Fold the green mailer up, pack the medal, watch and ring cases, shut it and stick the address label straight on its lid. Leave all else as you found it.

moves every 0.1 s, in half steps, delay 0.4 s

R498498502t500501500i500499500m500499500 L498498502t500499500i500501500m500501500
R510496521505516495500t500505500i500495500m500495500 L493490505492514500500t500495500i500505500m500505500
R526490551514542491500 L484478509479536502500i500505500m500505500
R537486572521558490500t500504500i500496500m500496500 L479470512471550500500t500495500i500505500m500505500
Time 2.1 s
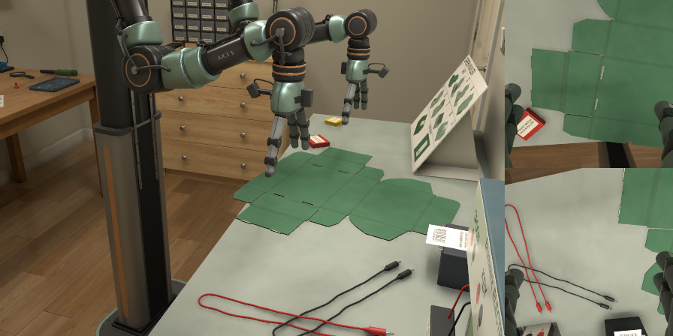C525 R515598471500600500544500590126t500425646i512574647m488574647e447565504 L567612581500600500456500410126t500575645i512426647m488426647e497568617

R542484579524564493500t500504500i500496500m500496500 L477468511469556499500t500496500i500504500m500504500
R544484579528564496500i500496500m500496500 L476466509470556497500t500496500i500505500m500505500
R543484575531562499500t500503500i500496500m500496500 L476464507470554495500i500504500m500504500
R542484571532560503500t500503500i500496500m500496500 L474464505473554494500t500497500i500504500m500504500
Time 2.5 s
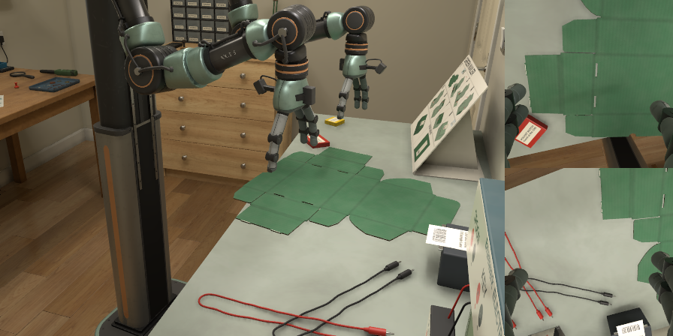C525 R520597479506599508565490575121t500430646i512568647m488568647e449566508 L565608582498599488437489423121t500570646i512432647m488432647e496570624

R540482570532560505500i500496500m500496500 L472464504473554492500t500497500i500504500m500504500
R539480572533560507500t500503499i500497499m500497499 L470462506471554492500t500497500i500504500m500504500
R539478576535560510500t500503499i500497499m500497499 L468460507470556489500t500497500i500504500m500504500
R537476576534556512500t500503500i500496500m500496500 L468460507472554488500t500497500i500504500m500504500
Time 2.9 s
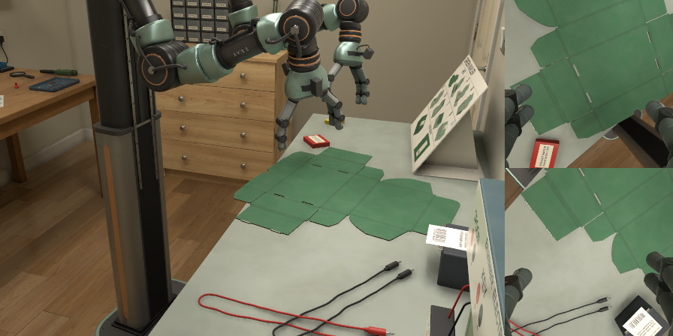C525 R529594494514596523589478539113t500434646i512564647m488564647e453565513 L560601583493595470414479454112t500566646i512437647m488437647e496571633

R537474576538556514500t500504500i500495500m500495500 L466460507472554488500t500497500i500504500m500504500
R535474573539554519500t500504500i500495500m500495500 L466458505470554487500t500497500i500504500m500504500
R535474571540552521500t500504500i500495500m500495500 L464458504470554487500t500497500i500504500m500504500
R525480553531538517500t500503500i500495500m500495500 L471470504479538491500t500497500i500504500m500504500
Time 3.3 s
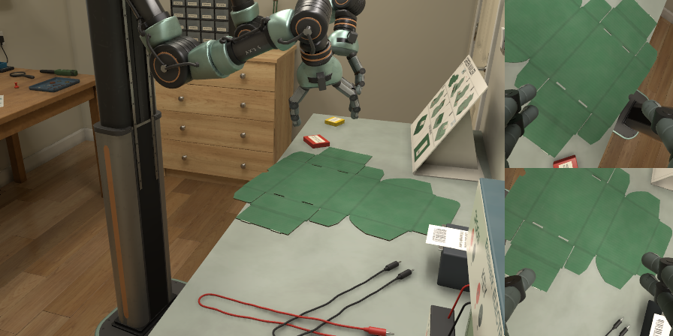C525 R540589512523589540597481485103t500438645i512559646m488559646e459564521 L553592584483587454402482503102t500561646i512442647m488442647e498570647

R507490522t500503500i500495500m500495500 L485488503490516498500t500496500i500504500m500504500
R498496502504504501500t500504500i500495500m500495500 Lt500496500i500504500m500504500
Rt500504500i500495500m500495500 L497498497500500500500t500496500i500505500m500505500
Rt500504500i500495500m500495500 Lt500497500i500505500m500505500
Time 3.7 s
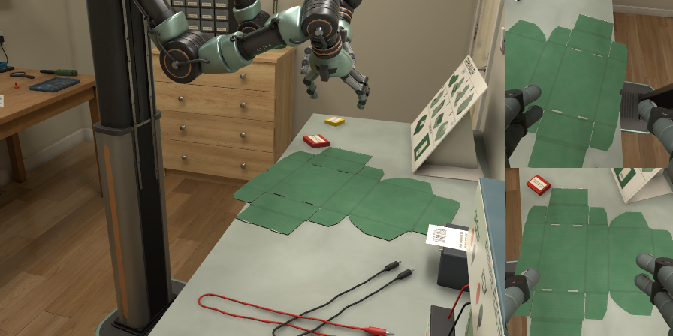C525 R547584526528580553587501451094t500442645i512553647m488553647e462563526 L546585585473580446408494539095t500558646i512446647m488446647e499569655

Rt500504500i500495500m500495500 Lt500497500i500505500m500505500
Rt500504500i500495500m500495500 Lt500496500i500505500m500505500
Rt500504500i500495500m500495500 L498498502t500496500i500505500m500505500
R496498501t500504500i500495500m500495500 L498496502t500496500i500505500m500505500
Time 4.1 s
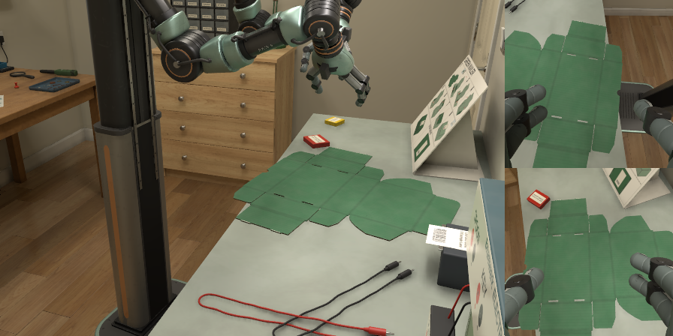C525 R548584527529579554585505448083t500447645i512547646m488547646e462563527 L545584585471579446409496542085t500553646i512452647m488452647e500568656

R494496501t500504500i500495500m500495500 L496496501t500496500i500505500m500505500
Rt500504500i500495500m500495500 Lt500496500i500505500m500505500
Rt500504500i500495500m500495500 Lt500496500i500505500m500505500
Rt500505500i500495500m500495500 Lt500496500i500505500m500505500
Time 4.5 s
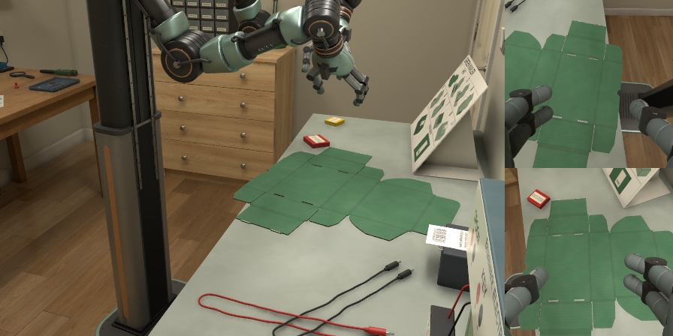C525 R548584528529579554585504448073t500452645i512541646m488541646e462563527 L546584586471579446409496542075t500549646i512457647m488457647e500568656

Rt500505500i500495500m500495500 Lt500496500i500505500m500505500
Rt500505500i500495500m500495500 Lt500495500i500505500m500505500
Rt500505500i500495500m500495500 Lt500495500i500505500m500505500 B499500499
Rt500505500i500495500m500495500 Lt500495500i500505500m500505500 B491501494
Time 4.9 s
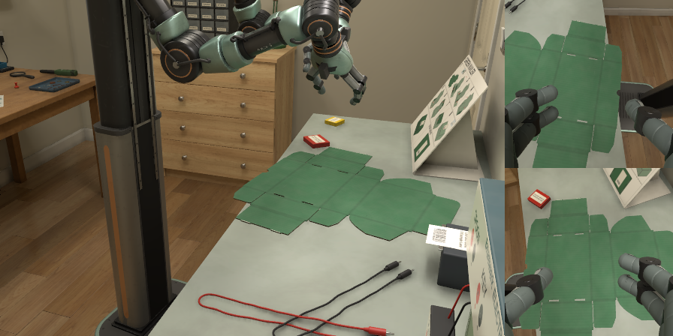C525 R547584528529579554585505448063t500456645i512536646m488536646e462563528 L545584586471579446409496542066t500545646i512462647m488462647e500568657

Rt500505500i500495500m500495500 Lt500495500i500505500m500505500 B481502488
R491496502t500505500i500495500m500495500 Lt500495500i500505500m500505500 B477502486
Rt500505500i500495500m500495500 Lt500495500i500505500m500505500 B485501491
Rt500505500i500495500m500495500 Lt500495500i500505500m500505500
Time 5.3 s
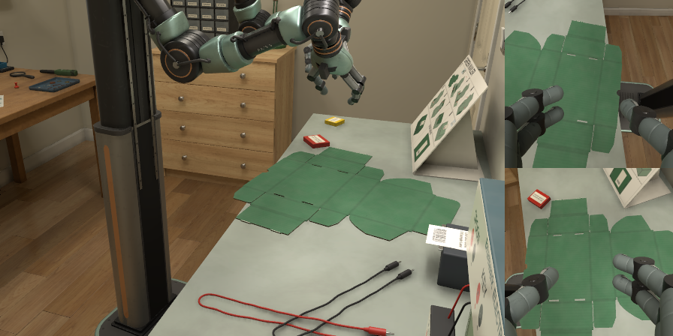C525 R547584527529579554585505448052t500462645i512531647m488531647e462563528 L545584585471579446409495542055t500540646i512468647m488468647e500568656

Rt500505500i500495500m500495500 Lt500494500i500505500m500505500
Rt500505500i500495500m500495500 Lt500494500i500505500m500505500
Rt500505500i500495500m500495500 Lt500494500i500505500m500505500
Rt500505500i500495500m500495500 Lt500494500i500505500m500505500
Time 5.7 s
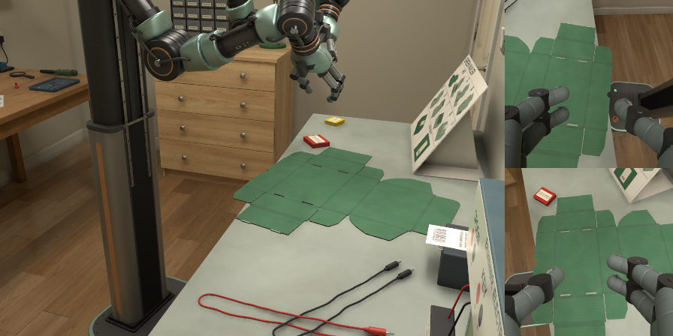C525 R536582529532579553584504445039t500468645i512524647m488524647e453563531 L536583587470579446411497545042t500533646i512474647m488474647e495568658

Rt500505500i500495500m500495500 Lt500494500i500505500m500505500
Rt500505500i500495500m500495500 Lt500494500i500506500m500506500
Rt500505500i500495500m500495500 Lt500494500i500506500m500506500
Rt500505500i500495500m500495500 Lt500494500i500506500m500506500
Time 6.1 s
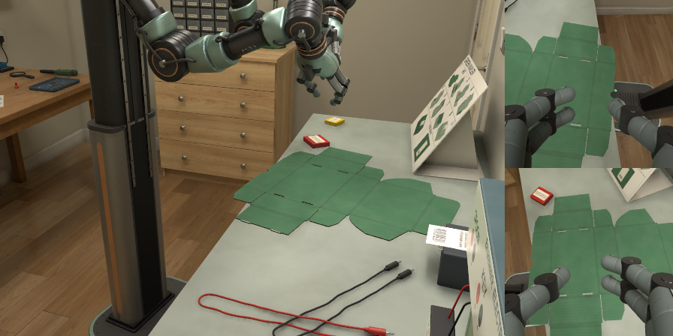C525 R540584527530579554584505445027t500474645i512519647m488519647e454563530 L540584585469579447411495545029t500526646i512480647m488480647e496568658

R503502497t500505500i500495500m500495500 L503500497t500494500i500506500m500506500
Rt500505500i500495500m500495500 Lt500494500i500506500m500506500
Rt500505500i500495500m500495500 L496498501t500494500i500506500m500506500
Rt500505500i500495500m500495500 Lt500494500i500506500m500506500
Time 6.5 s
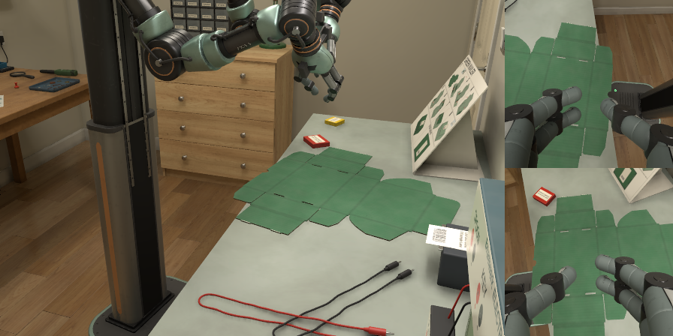C525 R538583528531579553584504445015t500480645i512513647m488513647e453563531 L538583586469579446411496545015t500518646i512487647m488487647e495568658

R495498503t500505500i500495500m500495500 L493500503t500494500
R498508502t500505500e502508498 L496508499t500494500e503510497
R498520500t500505500e503522497 L500520498t500495498i500504498m500504498e503522495
R498532498t500505500e503532497 L500530498t500490495i500508496m500508496e505534497
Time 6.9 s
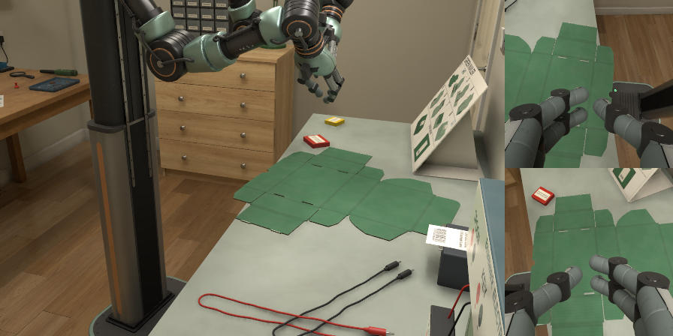C525 R539584528531579553584505445004t500486645i512507647m488507647e453563531 L538584586469579447411496545001t500511646i512493647m488493647e495568658

R498538498t500503499i500497499m500497499e501538496 L498538500t500487493i500511495m500511495e500540498
R498544500t500510495i500491496m500491496e500540498 L496546501t500487493i500510495m500510495e498542498
R496548501t500516491i500487493m500487493e498542500 L496548501t500494497i500505498m500505498e497544497
R496546501t500514492i500489494m500489494e500542500 L498546502t500499500i500501500m500501500e499542496
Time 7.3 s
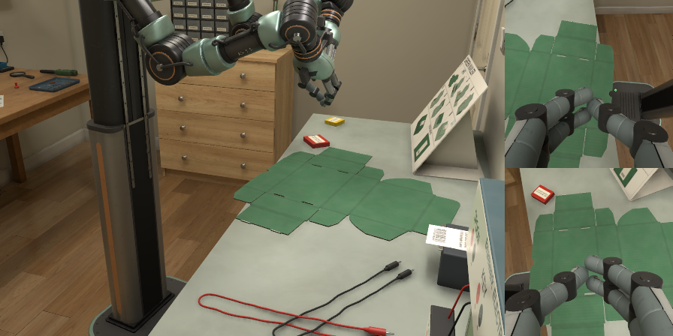C525 R538587528531579553584504445000t500492645i512504647m488504647e453565531 L538587586469579447411496545000t500506645i512496646m488496646e495570658

R496542499t500507496i500495497m500495497e500540498 L498542500i500501500m500501500e501542496
R498538500t500500501i500500501m500500501e502540498 L498536500t500500499i500500499m500500499e503540497
R498536500t500499500i500501500m500501500e502538498 L498536500t500500499i500500499m500500499e503540497
R498538500e502540498 L498540500t500499499e500540498
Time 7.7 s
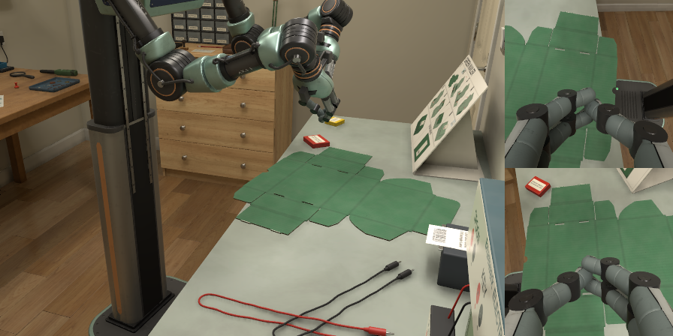C525 R539599528531579553584504445000t500496644i512501645m488501645e453577531 L538599586469579447411496545000t500505645i512498646m488498646e494582658

R498538500e502540498 L496538499t500498500i500502500m500502500e500540498
R496540501e502540498 L496538501i500502500m500502500e502542498
R496540499e502540498 L498538502e502542498
R498538500t500501500i500499500m500499500e502540498 L498538500t500498499e503542497
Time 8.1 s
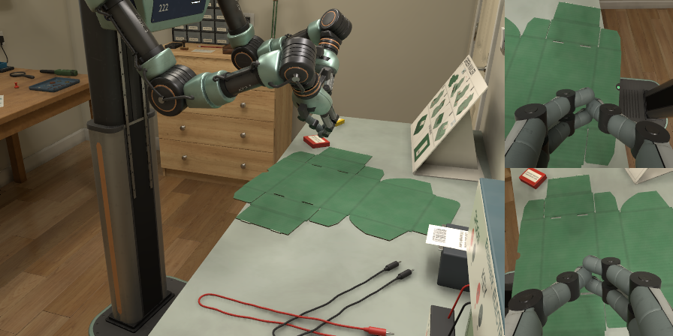C525 R539606528531579553584505445000t500494645i512503646m488503646e453583531 L538607586469579447411496545000t500506644i512497646m488497646e495588658

R498536500e502540498 L498538500t500499499i500501499m500501499e503540497
R498536502e502538498 L498538500e503540497
R498540502e500540498 L498540500t500498499e500540498
R498540500e502540498 L498538500e502540498
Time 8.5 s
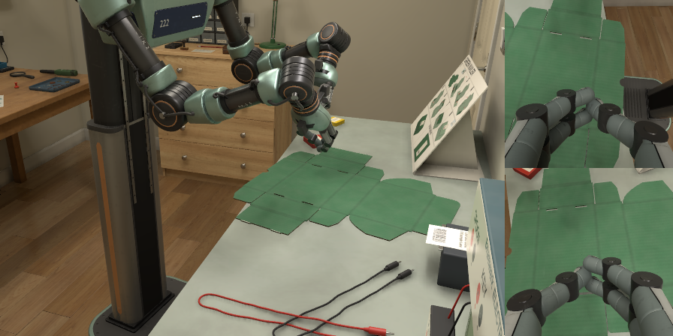C525 R539617528531579553584504445000t500494644i512503646m488503646e453595531 L538617586469579447411496545000t500506645i512497646m488497646e494600658

R498538500e502540498 L498536502e502540498
R498536500e502540498 L498536502e502540498
R498538500e500540498 L498540500e501542496
R498536500e502540498 L498538500e501542496
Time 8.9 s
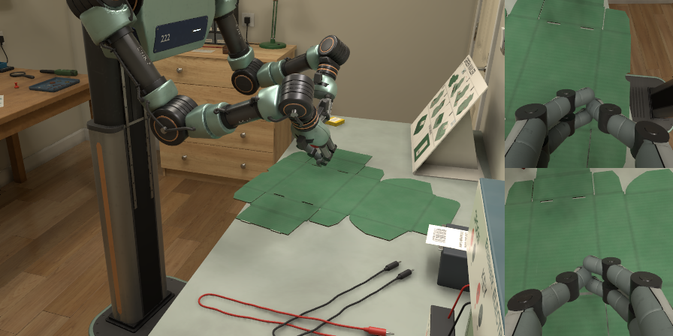C525 R539626528531579553584505445000t500494644i512503646m488503646e453604531 L538626586469579446411496545000t500506645i512497646m488497646e494609658

R496528499e504538499 L498528500e505540497
R496518499e504528499 L498518500e507530497
R498508502
hold
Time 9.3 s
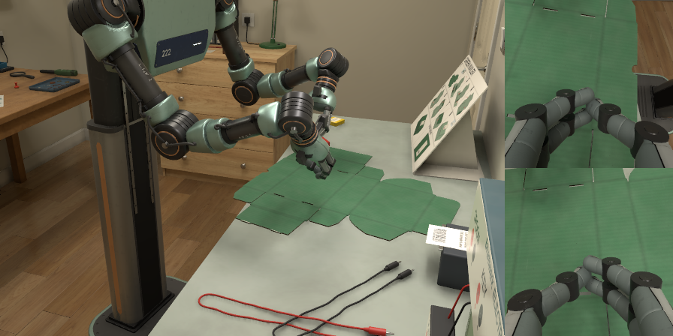C525 R539634528531579553584504445000t500494644i512503646m488503646e453613531 L538634586469579447411496545000t500506645i512497646m488497646e495617658

hold
L496500501
hold
L498502500
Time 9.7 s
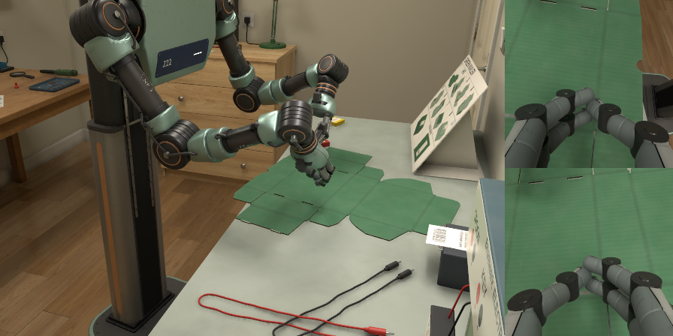C525 R539637528531579553584504445000t500494644i512503646m488503646e453616531 L539637586469579447411496545000t500506645i512497646m488497646e495621658

R496524499 L496524501
R494552499 L494552501
R494556501 L494556501
R496542501 L496542501
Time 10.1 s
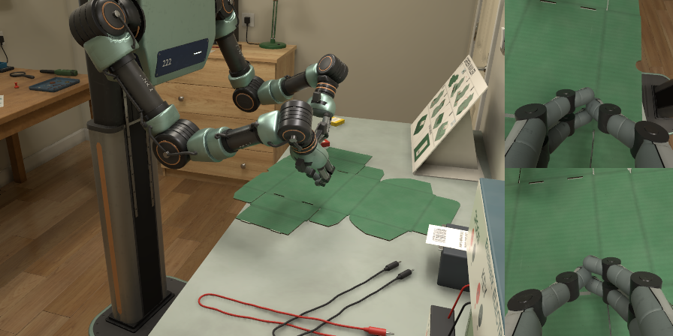C525 R539637528531579553584504445000t500494644i512503646m488503646e453616531 L538637586469579447411496545000t500506645i512497646m488497646e495621658

R498532500 L498532502
R498528500 L498530502
R498518500 L498520502m500501500
R496518501
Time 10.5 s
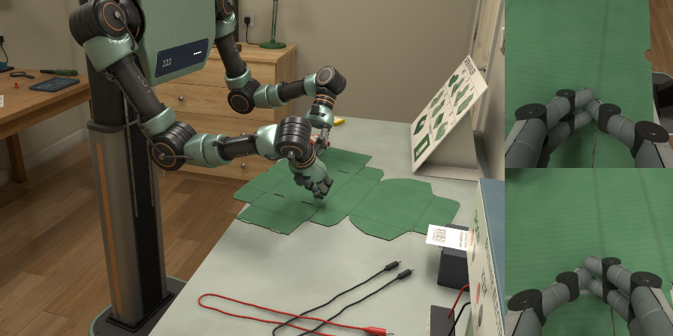C525 R538647528531579554584505445000t500494644i512503646m488503646e450618531 L538647586469579446411495545000t500506645i512497646m488497646e491623658

hold
hold
R494518480 L491520484
R495520460499498504500 L487520464
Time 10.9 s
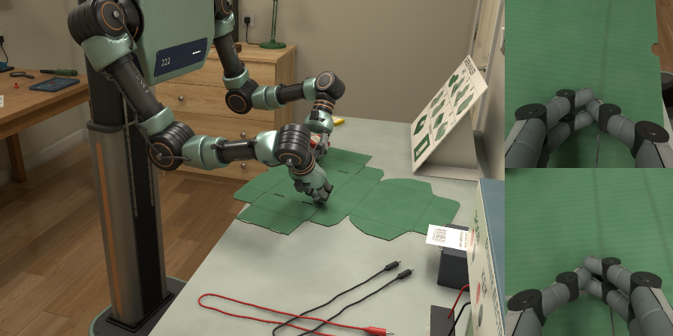C525 R538649528532578553584503445000t500494645i512503646m488501644e450618531 L538649586470578446411497545000t500506645i512497646m488498644e490623657

R493518447m500503502 L484518451502498502500
R494518441500498502500t500502499 L483516445502496502500m500495505
R494518441t500502499 L485516446t500497499
R498516446t500502499 L486516450t500497499i500501500m500493505
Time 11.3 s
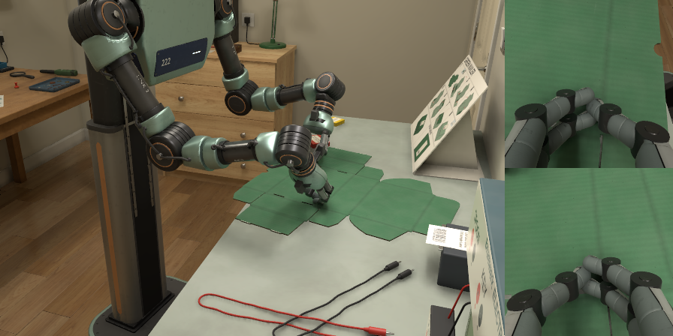C525 R539650525531578554584504446000t500493645i512502646m488498643e450618527 L537650583470579446411497545000t500507645i512497646m488503641e489624652

R499516451500498502500t500502499m500506504 L488516454500498502500
R498516454t500502499 L489516459t500498499
R496516454498498502500t500502499m500507504 L491516459500496500500
R497514458t500502499 L492514463
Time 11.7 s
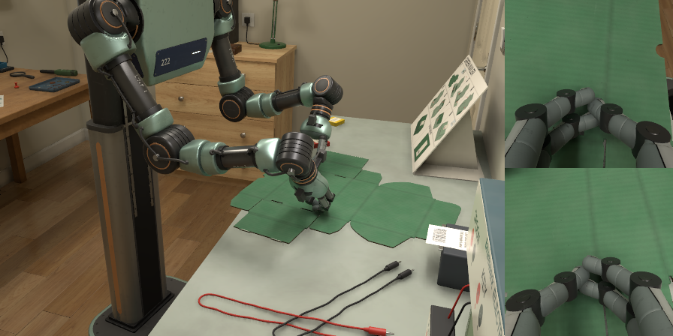C525 R538650516531578554585504447000t500492645i512502646m488497642e451616521 L535650574470579446410496544000t500508645i512497646m488504640e486626643

R496506479t500502499 L496506483m500492506
R498494500m500508504 L499494504t500498499m500492505
R498474510t500501499 L501474513
R494454511497494495500 L502456517498504498500t500499499m500493503
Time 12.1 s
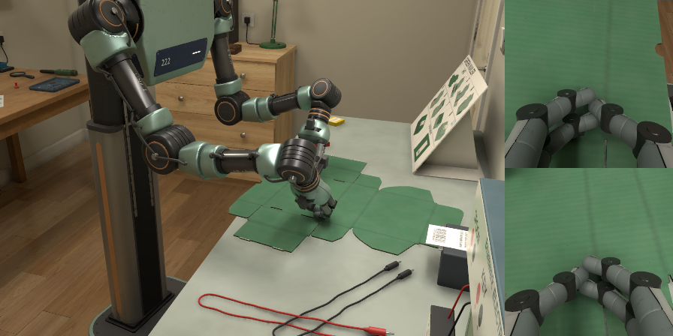C525 R538650509530578555586504448000t500491645i512502646m488496642e451614514 L533650566472579446409497542000t500508645i512498646m488504640e483626634

R457462499489474475500t500495501i500506501m500509502 L501460531488528479500t500505501i500494501m500490503
R420484482479452454500t500485502i500515501m500518502 L502480546478552460500t500516501i500485501m500480503
R402494478473440445500t500479502i500520501m500523501 L501490551472564451500t500522501i500479501m500476502
R405492483473436447500t500483500i500521500m500519500 L501492551472566451500t500518500i500479500m500481500
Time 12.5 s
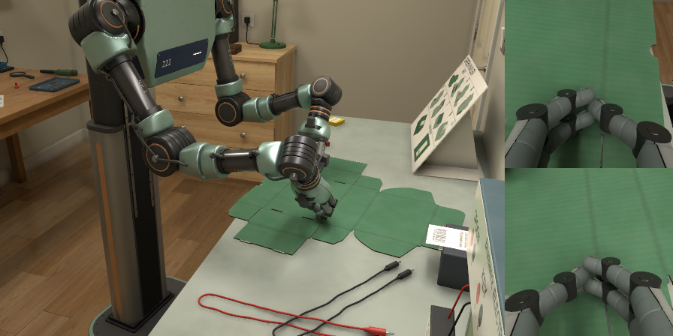C525 R538647508529579554586504448000t500492644i512502646m488502645e451614513 L533647566471579446410496542000t500507645i512498646m488499644e483626633

R410492490472434451500 L503492550474568451500t500510500i500486500
R413490495472432451500 L505490550474568451500t500503500
R412488501473430453500t500499500 L501490549474568451500
R412486507475430456500 L497488549473568453500
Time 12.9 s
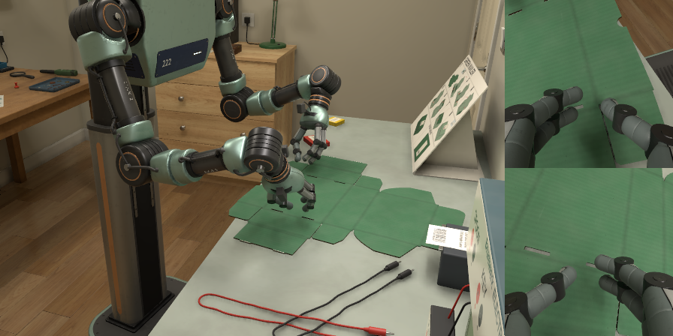C525 R519643505536577553593464490032t500473646i512520647m488524647e431621509 L534642577473578443441533574033t500527646i512479647m488475647e487625649

R411484513477428456500t500501500m500499500 L496486548474570451500
R421484515480432461500m500499500 L497486542475564456500t500499500m500501500
R449490509487456475500 L498490526484540472500
R485496503496484491500 L500496510494514490500
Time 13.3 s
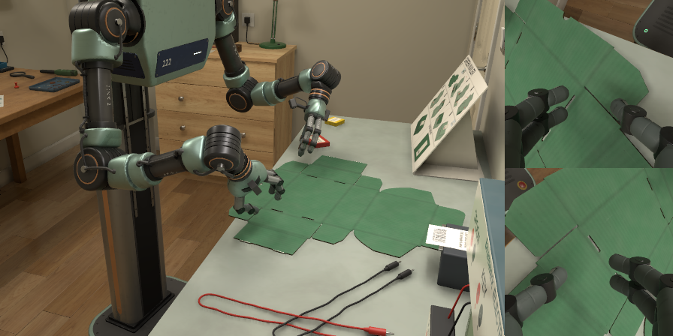C525 R500640505535576555566439543042t500470645i512528646m488529647e410620502 L535640587471576442499560580042t500530646i512472647m488471646e491621665

hold
R500500500
R500504502 L498504500
R508524502 L491524494
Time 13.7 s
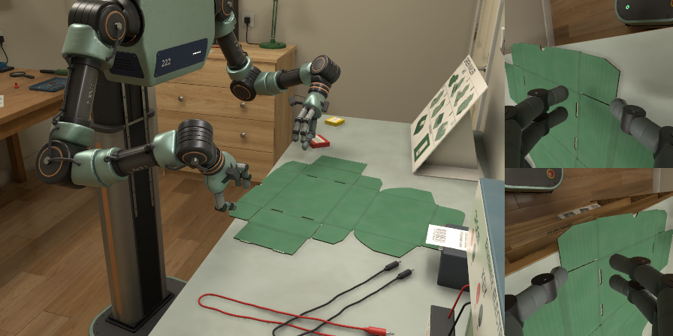C525 R489638507531576558535435567040t500470645i512528646m488528647e398616496 L535638594469575442536566566041t500529646i512472647m488472646e493616675

R518544502 L488546491
R515546505 L492548490
R508538508 L494538490
R507520514 L490518488
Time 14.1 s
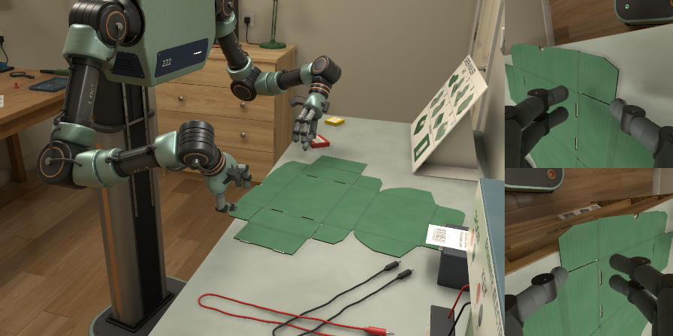C525 R490640507531576558535434567040t500470645i512528646m488528647e400617498 L535640593469575442536566566041t500529646i512472647m488472646e492617673

R508506520 L487506483
R511504525 L487504477t500505501
R511500525t500496502 L487500475t500506501
R509494523t500498502 L488494479498498502500t500504502
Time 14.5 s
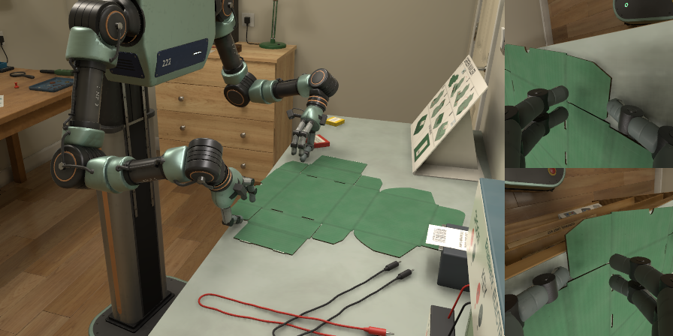C525 R493648509531575558535434567037t500474644i512528646m488528647e403621504 L533648590469575442536566566036t500525645i512472647m488472646e487621669

R508484518504502499500 L491484484497496503500
R509472516506506499500t500504501 L493472486497496503500
R509458516505508497500t500507500 L491458484495494503500t500494500
R509446524505510497500t500512499 L485446476494490501500t500489499
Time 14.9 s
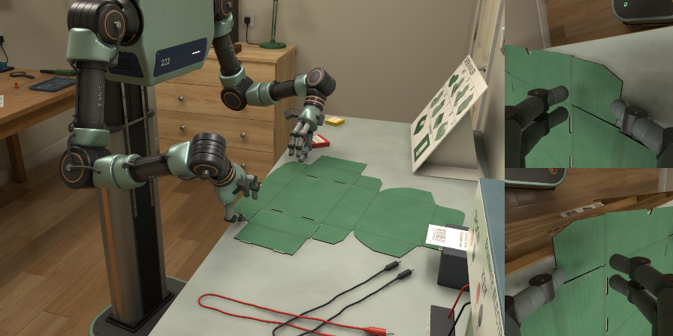C525 R494647511530577556536436568043t500468645i512528646m488528647e406622507 L531647588470577443536564568043t500532645i512472647m488472646e486622665

R514442538505510497500t500515499 L479444465496490501500t500485499
R523452552505512497500t500518498 L472452449495490503500t500481498
R527464561507512497500t500519497 L470462440493488505500t500478498
R510470539509506498500t500516498 L485470464t500478497
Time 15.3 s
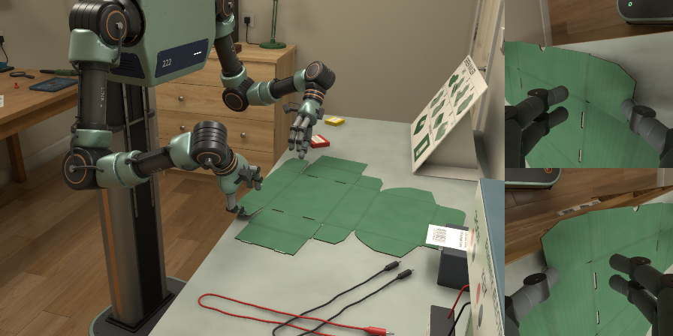C525 R496640513532577555539436567051t500460647i512528646m488528647e407622507 L531640586472577442533564570053t500542647i512472647m488472646e487623664

R482464496506500499500 L509468504493500505500t500490499
R467474454502492498500t500496501 L531474544496508501500t500503500
R467494427502488498500t500492501 L545492567498512500500t500508501
R474506414502488498500t500492501 L554506571498514500500t500509501
